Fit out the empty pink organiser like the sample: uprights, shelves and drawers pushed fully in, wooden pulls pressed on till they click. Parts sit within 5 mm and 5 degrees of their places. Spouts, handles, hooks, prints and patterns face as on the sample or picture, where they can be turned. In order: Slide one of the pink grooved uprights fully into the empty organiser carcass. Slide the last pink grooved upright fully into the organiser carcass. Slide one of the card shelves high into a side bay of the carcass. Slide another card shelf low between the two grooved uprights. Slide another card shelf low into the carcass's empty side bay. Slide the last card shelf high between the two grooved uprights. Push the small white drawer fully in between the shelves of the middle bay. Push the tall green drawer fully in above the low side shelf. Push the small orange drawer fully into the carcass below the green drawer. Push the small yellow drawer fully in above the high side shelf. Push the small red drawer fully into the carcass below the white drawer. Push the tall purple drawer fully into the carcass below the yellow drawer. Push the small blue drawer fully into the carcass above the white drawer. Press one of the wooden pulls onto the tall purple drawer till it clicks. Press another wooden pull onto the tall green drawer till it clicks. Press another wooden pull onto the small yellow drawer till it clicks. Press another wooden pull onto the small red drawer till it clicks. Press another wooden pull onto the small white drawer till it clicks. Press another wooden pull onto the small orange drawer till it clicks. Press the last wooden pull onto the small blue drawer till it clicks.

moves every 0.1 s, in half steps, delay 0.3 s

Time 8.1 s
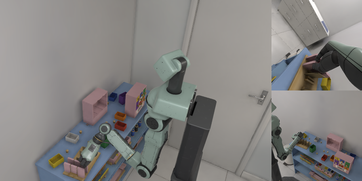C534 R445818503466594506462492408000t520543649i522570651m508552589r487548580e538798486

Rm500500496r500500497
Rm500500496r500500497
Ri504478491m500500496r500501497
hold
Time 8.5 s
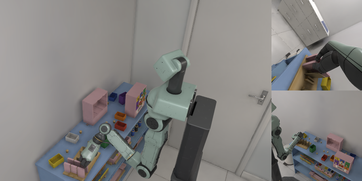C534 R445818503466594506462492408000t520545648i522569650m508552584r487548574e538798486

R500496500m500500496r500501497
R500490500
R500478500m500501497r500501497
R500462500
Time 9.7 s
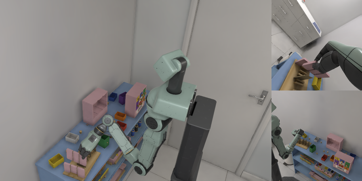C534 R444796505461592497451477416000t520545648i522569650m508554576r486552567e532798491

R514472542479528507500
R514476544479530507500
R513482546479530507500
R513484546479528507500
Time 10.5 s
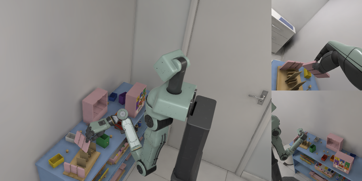C534 R449782523447584487427447457000t520545648i522569650m508554576r486552567e538798489

R511494548481530507500
R512494546481528507500
R512494546479528507500
R509496548479530507500
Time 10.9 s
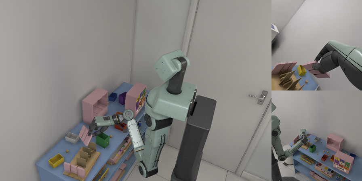C534 R451780534439578486424437484000t520545648i522569650m508554576r486552567e541798485

R509498548479530507500
R509500548479530507500
R509500548481530507500
R510500546481530507500
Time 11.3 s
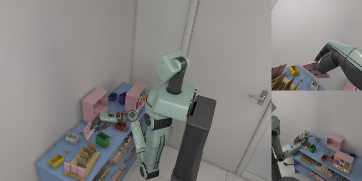C534 R453778544432572487427433512000t520545648i522569650m508554576r486552567e542798482

R510502546478530509500
R509502548478528509500
R509502548480528509500
R509504548480530509500
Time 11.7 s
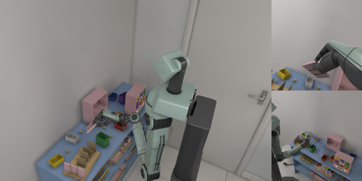C534 R455778555425566492436433538000t520545648i522569650m508554576r486552567e543798478

R509504548478530509500
R510504546478528509500
R512506546478528509500
R511508548478530509500
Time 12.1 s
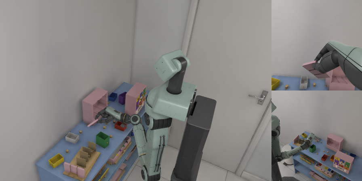C534 R457779566420560498452437561000t520545648i522569650m508554576r486552567e544798477

R511508548480530511500
R512510546480528511500
R512512544480528511500
R514512544480528511500
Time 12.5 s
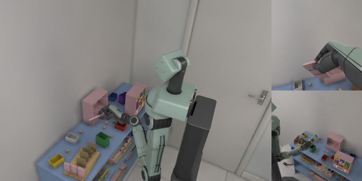C534 R460780579415553508475448581000t520545648i522569650m508554576r486552567e544798476

R515512547480528513500
R515514547480528513500
R515516547478528513500
R515516547478528513500
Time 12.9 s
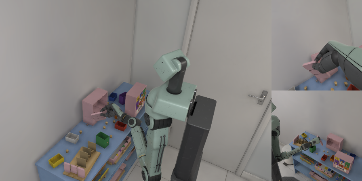C534 R463782589413546518497460592000t520545648i522569650m508554576r486552567e544798476

R515516547480528513500
R515518549480528513500
R513518548480528513500
R513518548480530515500
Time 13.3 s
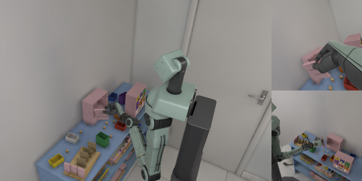C534 R466785599413541527517475595000t520545648i522569650m508554576r486552567e543798479

R509518548482528516500
R503518549482526514500
R498516542484524510500
R494510529491518507500
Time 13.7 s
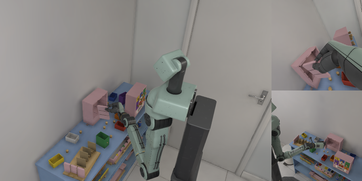C534 R470789610416536539539492592000t520545648i522569650m508554576r486552567e541798485

R491504517495510503500
hold
hold
hold
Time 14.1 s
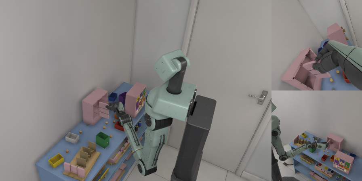C534 R469792619419534548553504585000t520545648i522569650m508554576r486552567e538798491

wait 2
R496500499
R492500501500502502500
R490502503
R490502503498502502500
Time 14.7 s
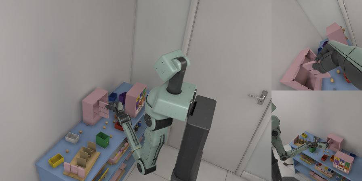C534 R469792619420534549553504584000t520545648i522569650m508554576r486552567e538798491

R490500503500502502500
R490500503500502502500
R492500503
R492500503
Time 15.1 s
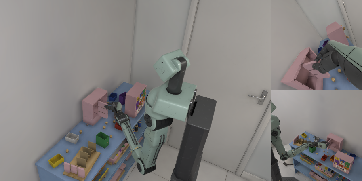C534 R467792620420534550555506584000t520545648i522569650m508554576r486552567e537798492

R493500505
R493500505
R491500505
R491500505
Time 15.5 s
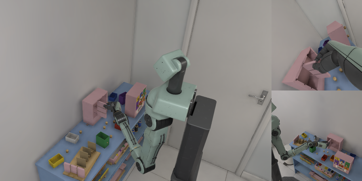C534 R465792621420533551555506583000t520545648i522569650m508554576r486552567e536798493

R491500505
hold
hold
hold
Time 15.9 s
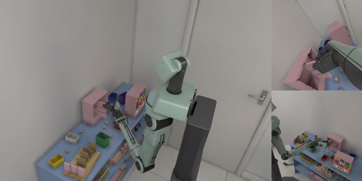C534 R463792621420533551555506583000t520545648i522569650m508554576r486552567e535798495

R496504501
R492504503
R489504505
R487504506
R487506506
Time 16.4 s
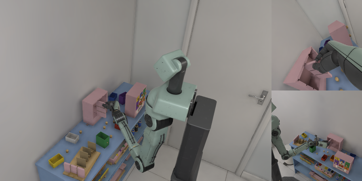C534 R462791622420533551555506583000t520545648i522569650m508554576r486552567e534797495

R500502500
hold
hold
Rt504522492
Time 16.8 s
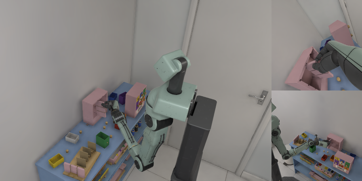C534 R461791622420533551555506583000t520545648i522569650m508554576r486552567e534797496

hold
R498500502
Rt503519493i503481492
Rt501508498i501492498
Rt500499500i500501500
hold
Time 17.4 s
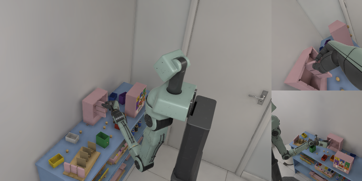C534 R461791622420533551555506583000t520545649i522569650m508554576r486552567e534797496

hold
Rt500500499i500501500
Rt500498500i500502500
Rt500493500i499506500m500500502r500499502
Rt500492500i499507499m500498505r500497507
Rt500495500i499504500m500499509r500497508
Rm500499505r500498508
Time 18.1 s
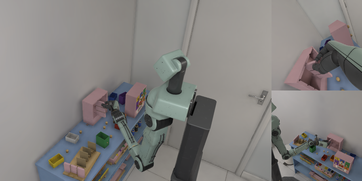C534 R461791622420533550555506583002t519542648i522572650m508554576r486552567e534797496

Rm500500503r500499506
Ri500499500m500500503
Rr500500502
Rr500500501
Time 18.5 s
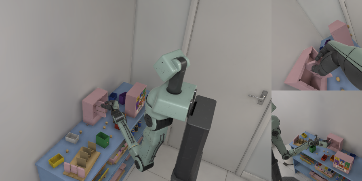C534 R461791622420533550555506583010t519535649i521577650m508553583r487549576e534797496

R500506500m499500503
R500514500
R500528500m500500503
R502540500502498498500
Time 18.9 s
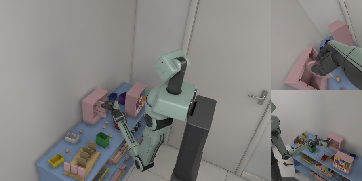C534 R461791622420533551555506583010t519535649i521577650m508552586r487548579e534797496

R502548500
R502548500500498498500
R500538500
R500524500500498500500
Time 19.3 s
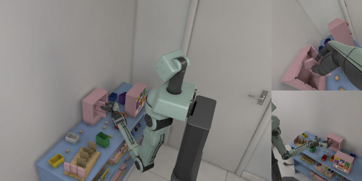C534 R461798623420533550555505584010t519535649i521577650m508552589r487548579e535798495

R500512500
hold
hold
Rt500501500i500498500
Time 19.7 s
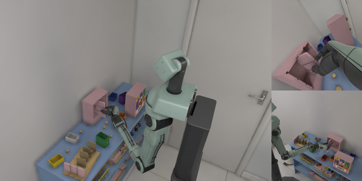C534 R461806623420534549553505585010t519535649i521577650m508552589r487548579e535798494

Rt500504500i501495500
Rt500505500i501494500
Ri501494500
Rt500504500i500494500
Rt500504500i500494500
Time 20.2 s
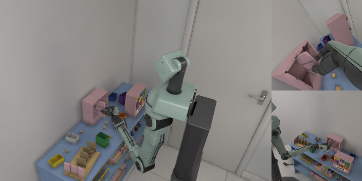C534 R461806623420534549553505584005t519539649i521573650m508552590r487548579e535798494

Rt500504500i500498500
Rt500505498i501493497m500500499
Rt501513496i502486495m500500496r500500497
Rt502519493i504479492r500500496
